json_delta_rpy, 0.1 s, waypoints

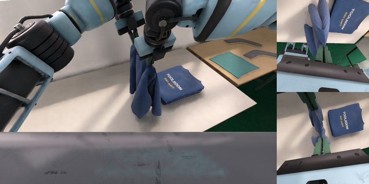R 441 -46 1178, 39 2 -92, 37 -92 14, 4. L 542 0 1179, -26 -36 -90, 37 -89 25, 4. Base. Head 0 52. Camera 93 0 1431, 62 0 -79, 0 -100 0

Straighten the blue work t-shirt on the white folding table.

{"right": {"position": {"x": 0.1, "y": -1.0, "z": 0.8}, "rotation": {"roll": 0.3, "pitch": -0.2, "yaw": 0.8}, "grip": 0.05}, "left": {"position": {"x": 0.2, "y": 1.2, "z": 0.4}, "rotation": {"roll": 0.1, "pitch": 0.2, "yaw": 0.6}, "grip": 0.05}, "base": {"forward": 0.0, "left": 0.1, "turn_left": -0.1}, "head": {"pan": -0.6, "tilt": 0.1}}
